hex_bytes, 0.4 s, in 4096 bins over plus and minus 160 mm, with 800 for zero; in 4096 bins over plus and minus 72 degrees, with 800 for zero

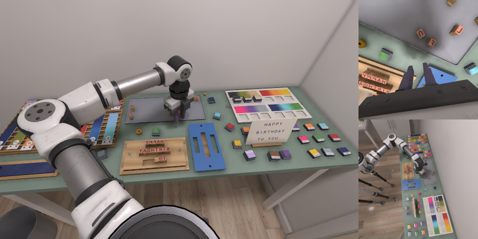R 0 507 469, 0 100 0, 74 0 67, 25. Base. Head -13 48. Camera 571, 0 74 67, 100 0 0

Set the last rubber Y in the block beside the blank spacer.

A26CB48388007FEB31C5A800800800800800
